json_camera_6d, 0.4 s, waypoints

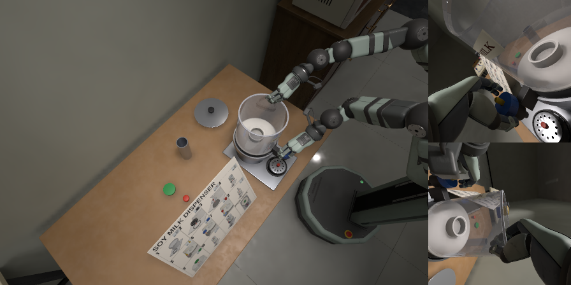R 219 -160 838, -54 30 79, -49 65 -58, 0, tips 12 31 104, 18 39 104, 4 42 103, -11 47 102. L 289 36 875, -15 50 85, 83 -41 38, 59, tips 12 -4 104, 20 -75 106, 5 -75 105, -8 -34 55. Base. Camera 1030, -3 -41 -91
{"right": {"position": [0.219, -0.160, 0.838], "rotation": [0.680, 0.704, 0.204, -0.493, 0.645, -0.584], "gripper": 0.000, "thumb": [0.012, 0.031, 0.104], "index": [0.018, 0.039, 0.104], "middle": [0.004, 0.042, 0.103], "ring": [-0.011, 0.047, 0.102]}, "left": {"position": [0.289, 0.036, 0.875], "rotation": [-0.538, -0.766, 0.351, 0.829, -0.406, 0.384], "gripper": 0.059, "thumb": [0.012, -0.004, 0.104], "index": [0.020, -0.075, 0.106], "middle": [0.005, -0.075, 0.105], "ring": [-0.008, -0.034, 0.055]}, "base": [0.000, 0.000, 0.000]}

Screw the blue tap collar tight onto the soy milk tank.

{"right": {"position": [0.219, -0.161, 0.839], "rotation": [0.675, 0.710, 0.201, -0.497, 0.639, -0.587], "gripper": 0.000, "thumb": [0.021, 0.068, 0.081], "index": [0.015, 0.022, 0.094], "middle": [0.004, 0.031, 0.097], "ring": [-0.009, 0.036, 0.096]}, "left": {"position": [0.288, 0.035, 0.876], "rotation": [-0.755, -0.589, 0.287, 0.647, -0.597, 0.475], "gripper": 0.058, "thumb": [0.012, -0.004, 0.104], "index": [0.020, -0.075, 0.106], "middle": [0.005, -0.076, 0.105], "ring": [-0.008, -0.034, 0.056]}, "base": [0.000, 0.000, 0.000]}
